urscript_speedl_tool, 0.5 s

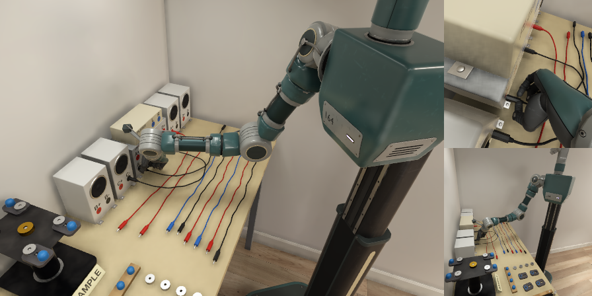R -252 744 836, -43 90 -5, 37 23 90, 3, tips 14 34 106, 18 59 109, 6 45 63, -10 43 56, -22 42 51. Base. Camera 776, 3 60 80, 100 -4 0

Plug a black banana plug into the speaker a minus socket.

speedl(in_tool([-0.082, 0.131, -0.143, -0.21, 0.10, 0.34]), a=5)
rq_move(228)
set_thumb([0.007, -0.009, 0.002])
set_index([0.000, 0.009, 0.000])
set_middle([0.000, -0.003, 0.021])
set_ring([0.000, -0.006, 0.016])
set_little([0.001, -0.006, 0.011])
set_base([-0.001, 0.000, -0.001])
